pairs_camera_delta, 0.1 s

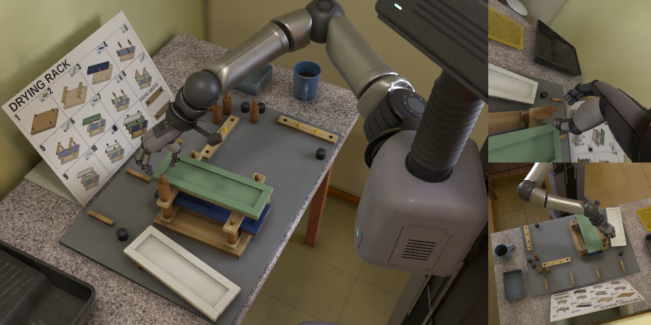R -174 7 1109, -4 64 77, -93 25 -26, 37, tips 12 14 104, 20 63 105, 5 64 105, -8 34 55. Base. Camera 1055, 1 -66 -75

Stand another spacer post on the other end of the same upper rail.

position x=+10 y=-26 z=+20 rotation rx=+0.0 ry=+0.0 rz=-0.1 grip=+1 thumb thumb_x=+0 thumb_y=-1 thumb_z=+0 index index_x=+0 index_y=+0 index_z=+0 middle middle_x=+0 middle_y=+0 middle_z=+0 ring ring_x=+0 ring_y=+0 ring_z=+0
